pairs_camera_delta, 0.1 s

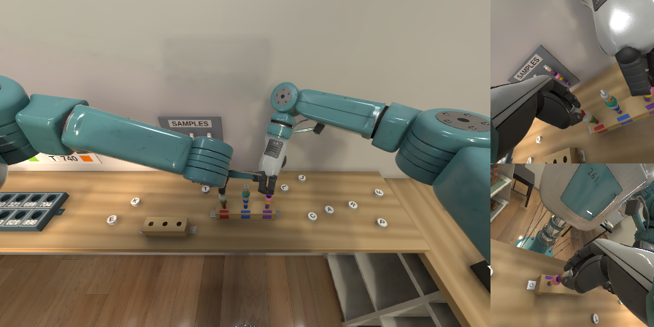R 68 61 515, 1 70 71, -47 63 -62, 9, tips 15 34 124, 24 59 125, 6 59 125. L -64 62 513, 0 70 71, 21 69 -69, 9, tips 15 -35 124, 24 -58 125, 6 -59 125. Base. Head 0 45. Camera 547, 0 -71 -71

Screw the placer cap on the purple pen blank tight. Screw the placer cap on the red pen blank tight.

R: position x=+1 y=+1 z=-1 rotation rx=-0.1 ry=+17.4 rz=+17.8 grip=-9 thumb thumb_x=+2 thumb_y=+12 thumb_z=-3 index index_x=-1 index_y=-7 index_z=-2 middle middle_x=+0 middle_y=-6 middle_z=-2 | L: position x=-1 y=+0 z=+0 rotation rx=-0.5 ry=+17.5 rz=+17.5 grip=-9 thumb thumb_x=+1 thumb_y=-8 thumb_z=-3 index index_x=-1 index_y=+2 index_z=-2 middle middle_x=+0 middle_y=+2 middle_z=-1 | base forward=+0 left=+0 turn_left=+0.0
